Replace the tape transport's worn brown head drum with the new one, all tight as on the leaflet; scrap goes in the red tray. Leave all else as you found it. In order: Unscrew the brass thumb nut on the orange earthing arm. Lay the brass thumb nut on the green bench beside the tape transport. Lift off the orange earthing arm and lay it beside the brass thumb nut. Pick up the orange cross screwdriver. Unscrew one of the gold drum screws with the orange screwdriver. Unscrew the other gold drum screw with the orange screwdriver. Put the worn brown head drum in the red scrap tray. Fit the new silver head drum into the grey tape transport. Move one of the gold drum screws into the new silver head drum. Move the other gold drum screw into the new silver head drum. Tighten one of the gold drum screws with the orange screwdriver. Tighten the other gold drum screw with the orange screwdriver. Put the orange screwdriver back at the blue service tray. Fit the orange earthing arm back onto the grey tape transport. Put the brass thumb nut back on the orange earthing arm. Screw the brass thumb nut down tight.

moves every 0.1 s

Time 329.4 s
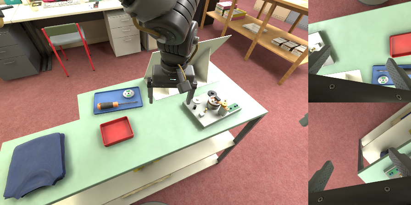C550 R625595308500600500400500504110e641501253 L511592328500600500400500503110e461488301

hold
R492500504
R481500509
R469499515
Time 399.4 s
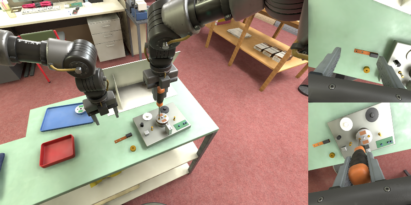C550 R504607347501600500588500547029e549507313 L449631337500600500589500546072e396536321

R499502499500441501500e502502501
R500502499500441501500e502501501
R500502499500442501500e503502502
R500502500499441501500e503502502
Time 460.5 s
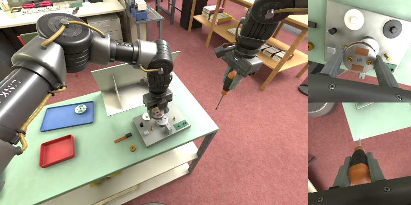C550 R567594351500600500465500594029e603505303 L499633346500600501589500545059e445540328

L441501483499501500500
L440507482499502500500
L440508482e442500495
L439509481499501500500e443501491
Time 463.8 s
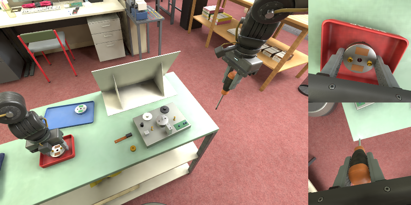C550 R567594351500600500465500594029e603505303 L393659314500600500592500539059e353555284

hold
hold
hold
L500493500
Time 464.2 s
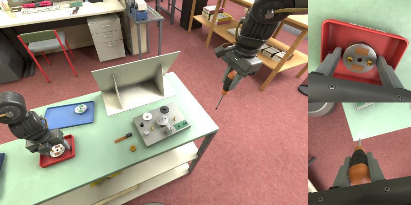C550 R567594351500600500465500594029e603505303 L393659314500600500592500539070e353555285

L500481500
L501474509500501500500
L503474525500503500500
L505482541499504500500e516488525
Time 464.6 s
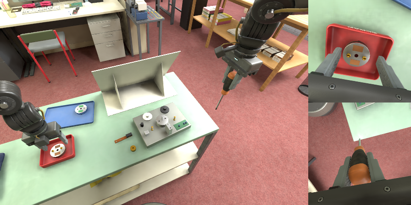C550 R567594351500600500465500594029e603505303 L393650320500600501593500537070e353551286

L507492552499505500500e523490534
L508498557500505500503e529495537
L507500556500505500500e532498536
L507500555500505500500
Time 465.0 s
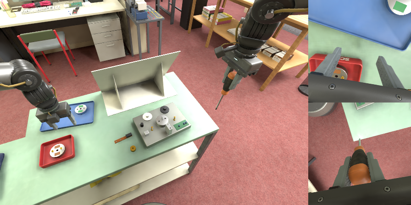C550 R567594351500600500465500594029e603505303 L396648343500600499595500530073e365548301

L507500553501505500500
L507501548501505500500
L505501542501504501500
L504501534501503501500
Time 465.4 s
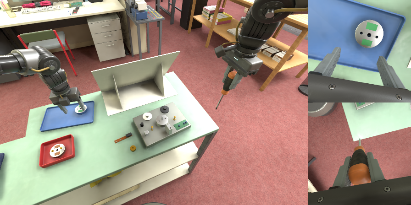C550 R567593351500600500465500594029e603505303 L399648365500600500597500523073e381549314

L503501525
R500499499 L501501515500501500500
L500503506500501500500
L500503501
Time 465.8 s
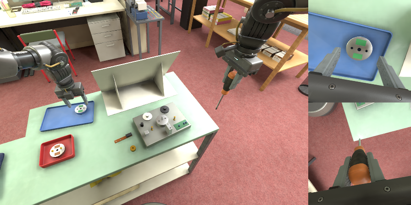C550 R567593351500600500465500594029e603505303 L400648372500600499598500521073e389551318

L500502500
hold
hold
hold
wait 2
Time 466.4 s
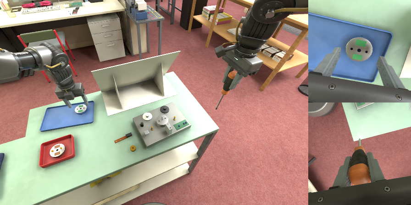C550 R567593351500600500465500594029e603505303 L400649372500600500598500521073e389552318

L500499499
hold
hold
hold
L499509500
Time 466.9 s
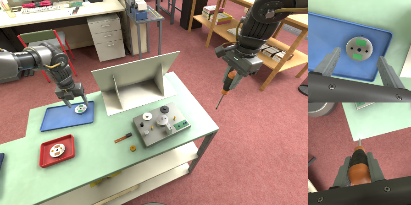C550 R567593351500600500465500594029e603505303 L400649372500600500598500521073e388552318

L498519500
L498522500500499500500
L499519500
L500512500
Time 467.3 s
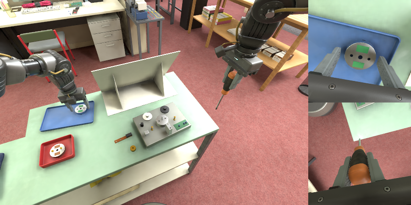C550 R568593351500600500465500594029e603505303 L399657372500600499598500522073e391558319

L500506499501500500460
L500502500501500500460
L500500500500500500460
L500499500500500500460
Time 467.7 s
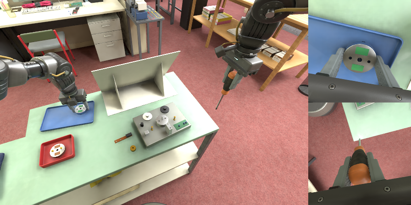C550 R568593351500600500465500594029e603505303 L399659372500600500598500522059e391559319

L500500500500500500490
L500500500500500500490
L500497499500500500490
L501486498
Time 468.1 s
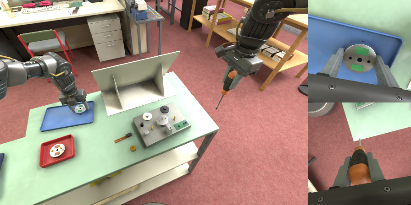C550 R568593351500600500465500594029e603505303 L399658372500600500598500522059e390558319

L503473494
L509469478500498500500
Re501500500 L516472461500497500500e470476482
L521480452499497500500
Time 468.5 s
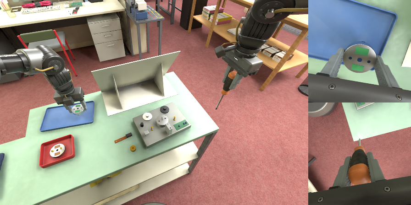C550 R567594351500600500465500594029e603505303 L404646361500600501597500525059e380549313

L525488448499497500500
L534491451499497500500
L542491458499497499500
L549491470499497499500e515496511
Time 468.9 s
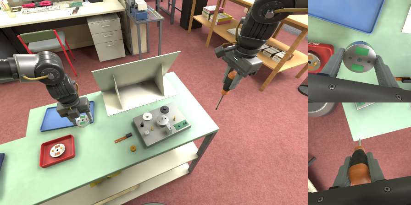C550 R568594351500600500465500594029e604505303 L420642341500600501596500529059e375547309

L557492481499496500500e530494522
L560492491499496500500
L562492497499497500500
L561493501500497500500
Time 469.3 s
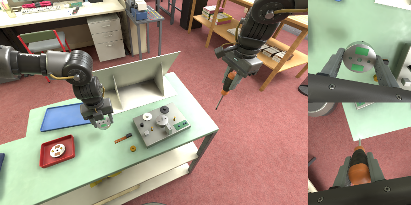C550 R567594351500600500465500594029e603505303 L446639338500600500594500534059e391545319

L560492504500497500500e556490522
L561492507500497499500e559485518
L559492510500497499500e557490513
L559492511500497500500
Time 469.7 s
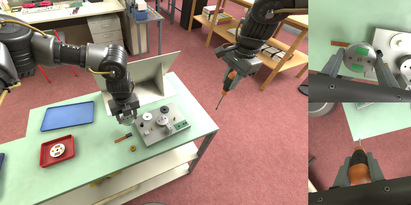C550 R567594351500600500465500594029e603505303 L473635341500600500592500539059e416541327

L559491512500497500500
L557494512501497500500
L555496512501497499500
L548500510501497499500
